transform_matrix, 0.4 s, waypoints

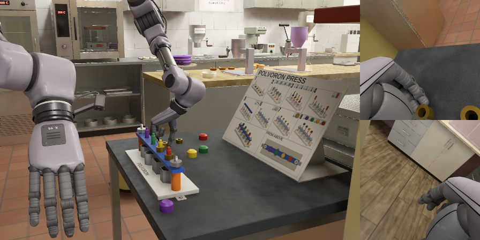R 620 59 124, 0 0 -100, 100 0 0, 96, tips 15 -12 123, 26 105 124, 5 106 125, -16 106 122, -40 102 103. L 53 405 16, 0 0 -100, 65 76 1, 18, tips 15 -28 125, 22 -61 126, 5 -61 126, -11 -40 66, -27 -38 59. Base. Camera 1144 37 397, -90 35 -25, 37 93 0
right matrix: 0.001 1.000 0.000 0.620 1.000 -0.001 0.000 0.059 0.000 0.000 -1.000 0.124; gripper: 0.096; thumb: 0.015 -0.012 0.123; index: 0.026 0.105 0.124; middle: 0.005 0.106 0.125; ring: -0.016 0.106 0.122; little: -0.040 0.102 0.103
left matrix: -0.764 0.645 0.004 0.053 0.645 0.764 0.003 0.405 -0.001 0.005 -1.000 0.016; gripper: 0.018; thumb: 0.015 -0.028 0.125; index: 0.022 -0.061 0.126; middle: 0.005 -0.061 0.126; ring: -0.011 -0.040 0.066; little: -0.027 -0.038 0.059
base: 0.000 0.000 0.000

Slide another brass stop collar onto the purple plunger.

right matrix: 0.000 1.000 0.000 0.620 1.000 0.000 0.000 0.059 0.000 0.000 -1.000 0.124
left matrix: -0.769 0.639 0.000 0.054 0.639 0.769 0.000 0.405 0.000 0.000 -1.000 0.022; gripper: 0.001; thumb: 0.016 -0.044 0.120; index: 0.021 -0.054 0.124; middle: 0.005 -0.056 0.123; ring: -0.011 -0.040 0.063; little: -0.027 -0.038 0.057
base: 0.000 0.001 0.000
